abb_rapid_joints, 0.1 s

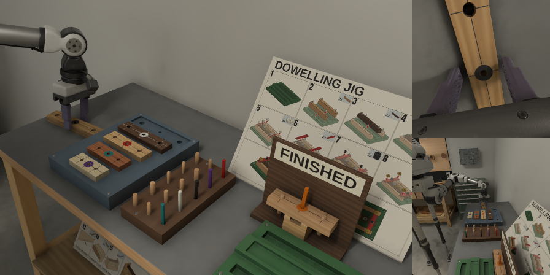R joints -69 108 97 108 71 83 51, 675 128 -6, -11 0 -99, -99 -6 11, 52. Torso joints 580. Base. Camera 44 -669 571, 73 43 -54, 53 -84 5
MoveAbsJ [-69.4,108.2,96.8,108.2,70.8,83.4,51.0], vmax, fine, tool0;
g_MoveTo 52.0;
Set_torso [580.1];
Set_base [0.0,0.0,0.0];

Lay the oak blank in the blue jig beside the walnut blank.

MoveAbsJ [-72.3,108.3,95.7,112.3,74.4,78.9,49.2], vmax, fine, tool0;
Set_base [0.0,0.1,0.0];
